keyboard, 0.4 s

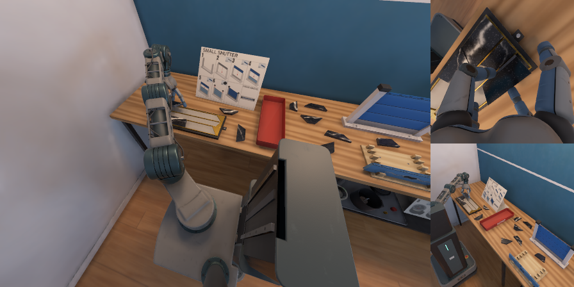R -277 569 722, -5 99 -16, 28 17 94, 42, tips 0 -30 157, 98 0 155, 0 31 157, -98 0 156. Base. Head -74 54. Camera 1401, 0 81 58, 100 0 0

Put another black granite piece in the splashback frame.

> a3 f8 x15
